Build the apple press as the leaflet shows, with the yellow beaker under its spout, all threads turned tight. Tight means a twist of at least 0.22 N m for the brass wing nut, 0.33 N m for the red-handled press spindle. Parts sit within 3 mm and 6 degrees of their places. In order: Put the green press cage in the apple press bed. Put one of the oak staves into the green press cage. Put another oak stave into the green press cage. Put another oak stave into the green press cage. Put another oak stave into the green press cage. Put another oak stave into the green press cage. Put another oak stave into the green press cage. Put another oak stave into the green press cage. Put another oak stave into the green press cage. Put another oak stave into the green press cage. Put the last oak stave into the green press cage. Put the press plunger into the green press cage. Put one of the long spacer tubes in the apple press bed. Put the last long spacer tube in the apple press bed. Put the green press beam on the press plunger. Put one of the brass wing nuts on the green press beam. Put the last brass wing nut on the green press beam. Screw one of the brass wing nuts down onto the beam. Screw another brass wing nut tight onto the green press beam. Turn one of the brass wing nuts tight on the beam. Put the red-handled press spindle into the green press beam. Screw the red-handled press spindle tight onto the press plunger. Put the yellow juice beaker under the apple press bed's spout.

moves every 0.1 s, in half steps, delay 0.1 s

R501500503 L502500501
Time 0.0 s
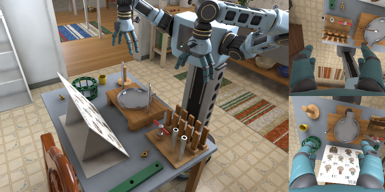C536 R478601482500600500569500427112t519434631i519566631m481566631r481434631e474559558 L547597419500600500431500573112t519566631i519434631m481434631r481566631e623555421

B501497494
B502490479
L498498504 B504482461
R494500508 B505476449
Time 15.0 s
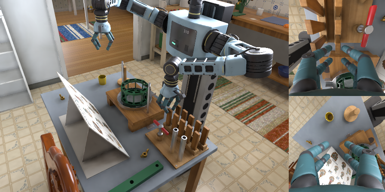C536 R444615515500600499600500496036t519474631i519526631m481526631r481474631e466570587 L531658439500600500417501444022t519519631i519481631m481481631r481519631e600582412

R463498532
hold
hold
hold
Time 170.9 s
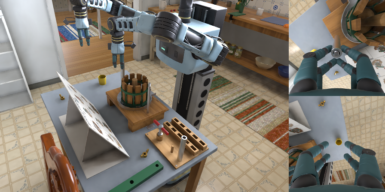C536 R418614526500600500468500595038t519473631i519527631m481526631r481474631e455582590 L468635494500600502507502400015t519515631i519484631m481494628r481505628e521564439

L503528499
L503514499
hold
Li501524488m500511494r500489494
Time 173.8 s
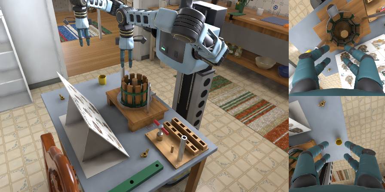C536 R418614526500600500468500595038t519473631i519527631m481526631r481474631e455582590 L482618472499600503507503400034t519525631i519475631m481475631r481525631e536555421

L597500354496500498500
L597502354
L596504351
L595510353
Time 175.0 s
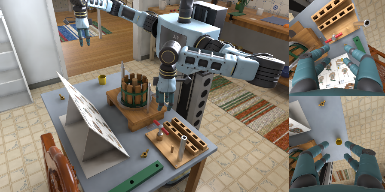C536 R418614526500600500468500595038t519473631i519527631m481526631r481474631e455582590 L523631407499600502507502400034t519525631i519475631m481475631r481525631e596581393

L585580373
L572588393
L552594426
L531592458
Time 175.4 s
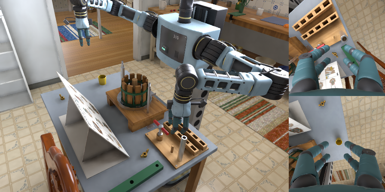C536 R418614526500600500468500595038t519473631i519527631m481526631r481474631e455582590 L534643389499600502507502400034t519525631i519475631m481475631r481525631e610593397

L516584482496500498500
L508564493
hold
hold
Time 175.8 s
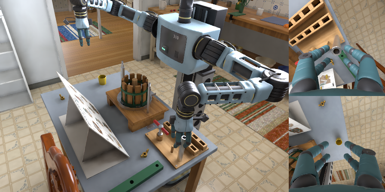C536 R418614526500600500468500595038t519473631i519527631m481526631r481474631e455582590 L537656385500600501507501400034t519525631i519475631m481475631r481525631e613596398

hold
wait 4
L501500503
L500500504
hold
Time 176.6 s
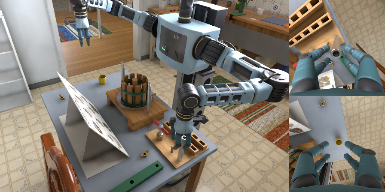C536 R418614526500600500468500595038t519473631i519527631m481526631r481474631e455582590 L537657385500600500507500400034t519525631i519475631m481475631r481525631e613597398

hold
hold
hold
Lt500488500i500512500m500511500r500489500
Lr500488500
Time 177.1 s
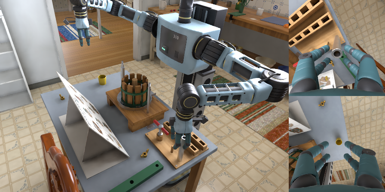C536 R418614526500600500468500595038t519473631i519527631m481526631r481474631e455582590 L537657386500600500507500400034t519525631i519475631m481476631r481525631e613597398

Lt500489500i500512500m500511500r500488500
Lt500495498i500508497m500508498r500492498
Lt500488494i500519491m500516492r500484492
Lt500482491i500528485m500523487r500477487
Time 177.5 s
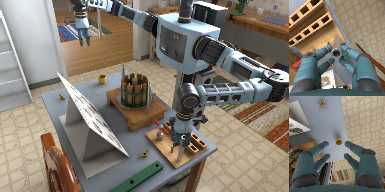C536 R418614526500600500468500595038t519473631i519527631m481526631r481474631e455582590 L537657386500600500507500400017t519516631i519483632m481488630r481512630e612597398

L502482501t500484492i500525487m500518490r500482490
L501452503t500483492i500527486m500515492r500486492
L501418503t500483492i500528485m500515491r500485491
L501392503t500482491i500529484m500516490r500484490
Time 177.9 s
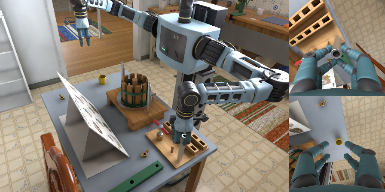C536 R418614526500600500468500595038t519473631i519527631m481526631r481474631e455582590 L537654386500600500507500400014t519515630i519484631m481495626r481505627e613597398

L490378519500498500500m500517490r500483490
L470376552501494498500i500530483
L451380585501490498500
L439386608501486498500
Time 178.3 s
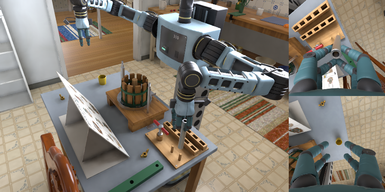C536 R418614526500600500468500595038t519473631i519527631m481526631r481474631e455582590 L535636389500600500509500400014t519514630i519484631m481495626r481505627e611594397

L436388618503484499500e420416481
L434390621502484501500e413406489
L434390621502484501500e406400498
L434392621502484501500e402398510
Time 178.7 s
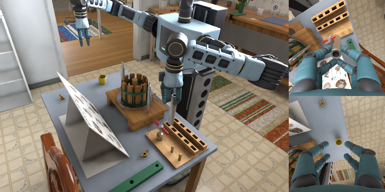C536 R418614526500600500468500595038t519473631i519527631m481526631r481474631e455582590 L524619406500600500516500401014t519514630i519484631m481495626r481505627e600583394

L434392621504484500500e399400520
L433392623504484500500e399398533
L433398623504484500500
L432408625502484501500
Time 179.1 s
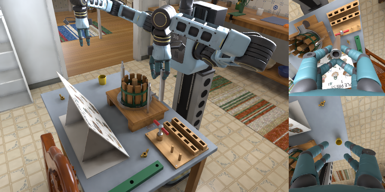C536 R418614526500600500468500595038t519473631i519527631m481526631r481474631e455582590 L513602424500600501525501403014t519514630i519484631m481495626r481505627e585567396

L441438609502486501500
L457478582502490501500
L474506550504494502500
L490514524
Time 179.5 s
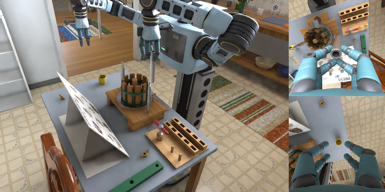C536 R418615527500600500468500595038t519473631i519527631m481526631r481474631e455582590 L504593440500600501531501405014t519514630i519484631m481495626r481505627e571555403

hold
hold
hold
hold
hold
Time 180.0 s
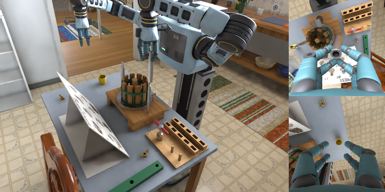C536 R418614526500600500468500595038t519473631i519527631m481526631r481474631e455582590 L503595442499600502532502405014t519514630i519484631m481495626r481505627e569555403

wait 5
L503504499504500502500
L503508499505500503500t500483492i500531482
L503512499
L503516499
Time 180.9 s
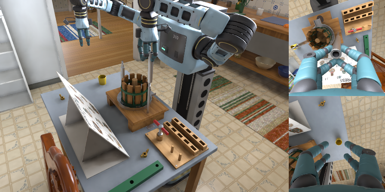C536 R418614526500600500468500595038t519473631i519527631m481526631r481474631e455582590 L503596442499600503532504405014t519514630i519484631m481495626r481505627e569555403

L503520499
L503526499
L503530499
L504532500
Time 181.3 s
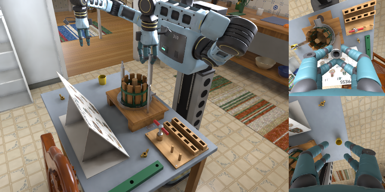C536 R418614526500600500468500595038t519473631i519527631m481526631r481474631e455582590 L503599441498600504532505405014t519515630i519485631m481495626r481505627e570557402

L504524500
hold
hold
hold
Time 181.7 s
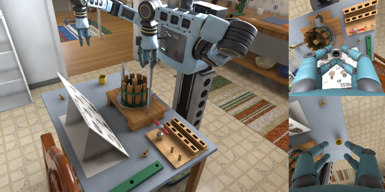C536 R418614526500600500468500595038t519473631i519527631m481526631r481474631e455582590 L503603441498600504532505405014t519515630i519485631m481495626r481505627e570558401

L502500501
hold
L502502501
L503518499
L503540499
L503572499
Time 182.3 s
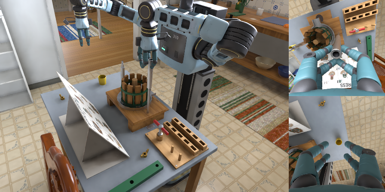C536 R418614526500600500468500595038t519473631i519527631m481526631r481474631e455582590 L503604442498600504532505405014t519515630i519485631m481495626r481505627e570558400

L503598499e496524487
L504618500
L504626500
L504624502
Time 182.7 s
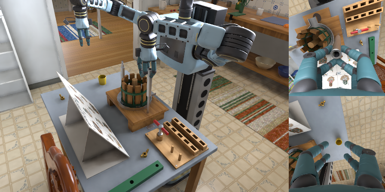C536 R418614526500600500468500595038t519473631i519527631m481526631r481474631e455582590 L503617441498600504532505405014t519515630i519485631m481495626r481505627e569562398

L504614502
L504592502
L504568502
L504544502
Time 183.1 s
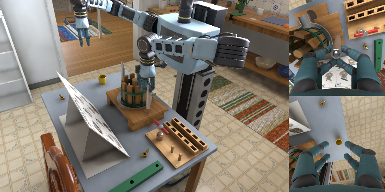C536 R418614526500600500468500595038t519473631i519527631m481526631r481474631e455582590 L503635441499600504532505405014t519515630i519485631m481495626r481505627e566567396

L504528500
hold
hold
hold
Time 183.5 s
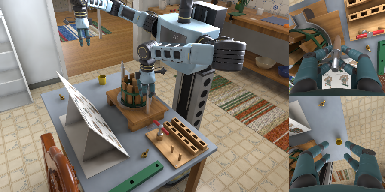C536 R418614526500600500468500595038t519473631i519527631m481526631r481474631e455582590 L503641441498600504532505405014t519515630i519485631m481495626r481505627e565570396

hold
Lt500491497i500517493m500509496r500491496
Lt500499500i500499500m500501500r500501500
Lt500502500i500498500m500498500r500502500
Lt500504500i500496500m500496500r500504500
Lt500511500i500490500m500486502r500513502
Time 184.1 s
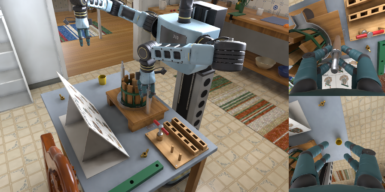C536 R418614526500600500468500595038t519473631i519527631m481526631r481474631e455582590 L503641441498600504532505405018t519517630i519482631m481493627r481508627e565570395

L502500501t500522500i500479499m500475503r500524503
Lt500516501i500483500m500476503r500524503
Li500489500m500482502r500518502
Lm500490501r500510501
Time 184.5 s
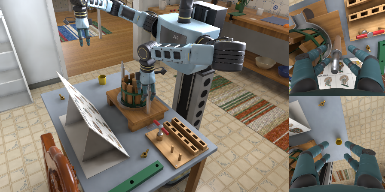C536 R418614526500600500468500595038t519473631i519527631m481526631r481474631e455582590 L503641441498600504532505405053t519535631i519466631m481471630r481528630e565570395

Li500499500
hold
hold
L503478499m500499500r500501500
L503440499
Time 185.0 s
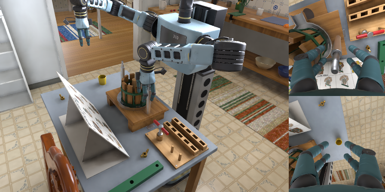C536 R418614526500600500468500595038t519473631i519527631m481526631r481474631e455582590 L503641441498600504532505405056t519536631i519464631m481465631r481535631e565570395

L485422485500498500500
L457432462500494500500e494478511
L429462429498490499500
L412494397498486499500
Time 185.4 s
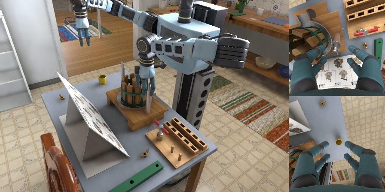C536 R418614526500600500468500595038t519473631i519527631m481526631r481474631e455582590 L501632440498600504533505406056t519536631i519464631m481464631r481535631e567567396

L413516373496484500500
L430530353496484500500
L456536339496482500500
L483536331496482500500
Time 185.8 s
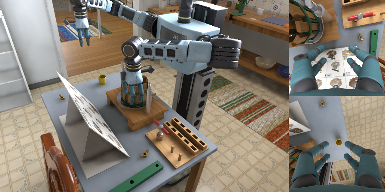C536 R417615526500600500468500595038t519473631i519527631m481526631r481474631e455582590 L488633423499600504540504408056t519536631i519464631m481464631r481535631e562569397

L505538327496480500500
L520538328496482500500
L531540329496482500500e521528486
L535546333496482500500
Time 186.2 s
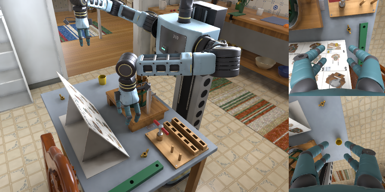C536 R418614526500600500468500595038t519473631i519527631m481526631r481474631e455582590 L487638397499600503548503413056t519536631i519464631m481464631r481535631e563575394

L532566348496484500500
L524598373494486499500
L514626395494488499500
L509642410496490498500
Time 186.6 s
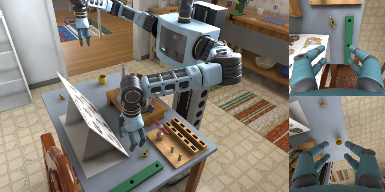C536 R418614526500600500468500595038t519473631i519527631m481526631r481474631e455582590 L491647373499600502556502417056t519536631i519464631m481464631r481535631e565580392

L507632427496492500500
L507608443
L506576463496496500500
L505544478
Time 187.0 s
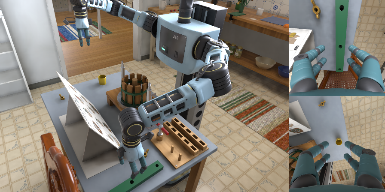C536 R418614526500600500468500595038t519473631i519527631m481526631r481474631e455582590 L492667361500600501560501420056t519536631i519464631m481464631r481535631e558590393

hold
hold
hold
hold
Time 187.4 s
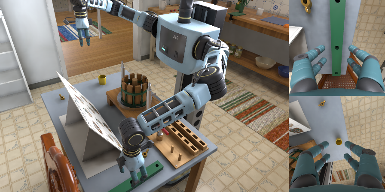C536 R418614526500600500468500595038t519473631i519527631m481526631r481474631e455582590 L492672358500600500561500420056t519536631i519464631m481464631r481535631e556593393

hold
L502520501
L502540501
L500556500
L500558500499502502500
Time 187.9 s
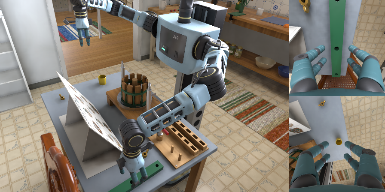C536 R418614526500600500468500595038t519473631i519527631m481526631r481474631e455582590 L492675358501600500561500420056t519536631i519464631m481464631r481535631e556594393

L500550500
L502540501
L502526501
hold
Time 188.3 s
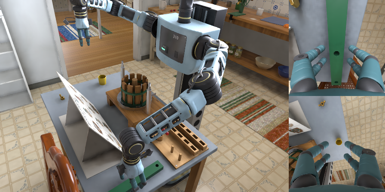C536 R418614526500600500468500595038t519473631i519527631m481526631r481474631e455582590 L492683358500600500560500420056t519536631i519464631m481464631r481535631e553599394

hold
hold
hold
Lt500494500i500506500m500506500r500494500
Lt500488500i500512500m500512500r500488500
